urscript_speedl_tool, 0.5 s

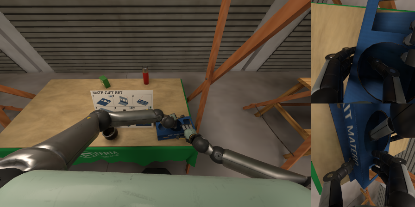R 211 717 306, -8 77 64, -11 -64 76, 44, tips 0 -29 145, 23 29 146, 0 33 147, -23 28 146. L 144 733 396, 32 83 47, 30 38 -88, 21, tips 0 19 144, 23 -20 147, 0 -20 147, -23 -19 147. Base. Head 2 52. Camera 760, 0 79 62, 100 0 0

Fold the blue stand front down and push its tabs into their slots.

speedl(in_tool([-0.001, -0.018, -0.014, 0.00, 0.00, 0.00]), a=5) # right
rq_move(197) # right
set_thumb([0.000, 0.000, 0.000]) # right
set_index([0.000, 0.000, 0.000]) # right
set_middle([0.000, -0.009, -0.001]) # right
set_ring([0.000, 0.000, 0.000]) # right
speedl(in_tool([0.000, 0.000, 0.000, 0.00, 0.00, 0.00]), a=5) # left
rq_move(174) # left
set_thumb([0.000, -0.004, -0.001]) # left
set_index([0.000, 0.001, -0.002]) # left
set_middle([0.000, 0.000, 0.000]) # left
set_ring([0.000, 0.001, -0.002]) # left
set_base([0.000, 0.000, 0.000])
set_head([0.00, 0.00])
